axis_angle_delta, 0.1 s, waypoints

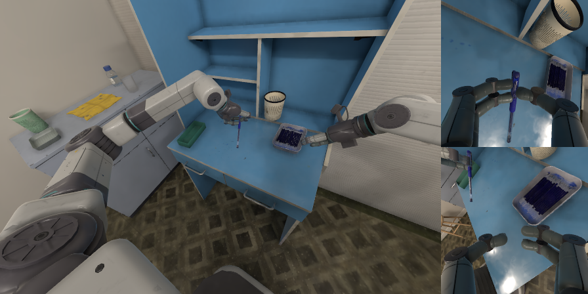R 662 37 110, 5 67 -74, 76 -51 -41, 20, tips 0 -19 130, 12 18 131, -12 18 131. L 679 306 114, 53 -14 -83, 21 -93 30, 2, tips 0 10 127, 12 -10 131, -12 -8 131. Camera 224 50 537, 51 45 -74, 52 -84 -15

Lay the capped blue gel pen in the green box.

right position: 0.0 -0.4 0.4; rotation: 0.34 0.29 0.89 0.1; gripper: 2.0; thumb: 0.0 0.0 0.0; index: 0.0 0.0 0.0; middle: 0.0 0.0 0.0
left position: -0.7 5.1 -0.2; rotation: 0.76 0.64 -0.08 0.8; gripper: 0.0; thumb: 0.0 -1.2 -0.6; index: 0.0 1.5 -1.0; middle: 0.0 1.4 -1.2
